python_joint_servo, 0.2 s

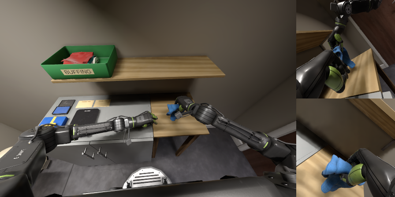R joints 21 59 -41 130 15 -60 60, 458 -214 943, 30 9 -95, 95 9 31, 5, tips 15 31 124, 16 57 125, 7 45 63, -10 43 56, -22 42 51. L joints 53 34 -96 98 25 11 27, 394 -77 878, 16 -65 -74, -16 73 -67, 0, tips 21 -44 80, 18 -48 124, 6 -43 74, -10 -40 66, -22 -38 60. Torso joints 474. Base. Camera 101 -7 1441, 66 -5 -75, -8 -100 0
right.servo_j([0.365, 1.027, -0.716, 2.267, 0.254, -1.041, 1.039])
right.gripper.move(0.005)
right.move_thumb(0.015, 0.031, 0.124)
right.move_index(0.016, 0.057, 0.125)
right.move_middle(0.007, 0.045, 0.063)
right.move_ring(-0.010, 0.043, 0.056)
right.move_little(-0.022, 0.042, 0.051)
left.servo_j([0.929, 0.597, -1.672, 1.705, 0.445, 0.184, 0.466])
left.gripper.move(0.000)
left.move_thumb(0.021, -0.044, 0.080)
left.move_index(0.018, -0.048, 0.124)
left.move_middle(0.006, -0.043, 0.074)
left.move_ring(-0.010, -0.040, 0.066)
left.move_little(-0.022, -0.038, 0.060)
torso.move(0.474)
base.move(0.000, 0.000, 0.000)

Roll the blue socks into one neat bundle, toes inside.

right.servo_j([0.258, 1.016, -0.699, 2.257, 0.050, -0.939, 1.120])
right.gripper.move(0.000)
right.move_thumb(0.016, 0.041, 0.121)
right.move_index(0.018, 0.047, 0.121)
right.move_middle(0.006, 0.044, 0.063)
left.servo_j([0.930, 0.597, -1.671, 1.706, 0.445, 0.183, 0.467])
left.move_thumb(0.021, -0.045, 0.081)
left.move_index(0.018, -0.048, 0.125)
left.move_middle(0.006, -0.044, 0.074)
